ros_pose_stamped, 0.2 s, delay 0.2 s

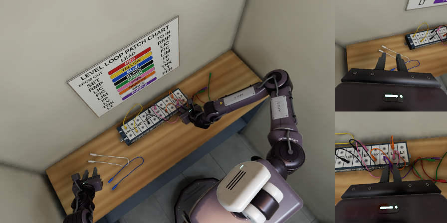R 542 -156 107, 71 0 -70, 0 -100 0, 10. L 497 385 236, 67 -24 -70, -34 -94 0, 29. Base. Camera 140 148 1319, 34 -17 -93, -57 -82 -5
right_pose: {position: {x: 0.5423, y: -0.1555, z: 0.1073}, orientation: {x: 0.922, y: 0.003, z: 0.386, w: 0.001}}
right_gripper: {position: 0.0096}
left_pose: {position: {x: 0.4971, y: 0.3849, z: 0.2363}, orientation: {x: 0.909, y: -0.158, z: 0.380, w: 0.066}}
left_gripper: {position: 0.0286}
base: {forward: 0.0000, left: 0.0000, turn_left: 0.000}

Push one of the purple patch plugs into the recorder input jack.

right_pose: {position: {x: 0.5431, y: -0.1579, z: 0.1078}, orientation: {x: 0.922, y: 0.003, z: 0.386, w: 0.001}}
right_gripper: {position: 0.0000}
left_pose: {position: {x: 0.4969, y: 0.3849, z: 0.2363}, orientation: {x: 0.909, y: -0.158, z: 0.380, w: 0.066}}
base: {forward: 0.0001, left: 0.0000, turn_left: 0.000}
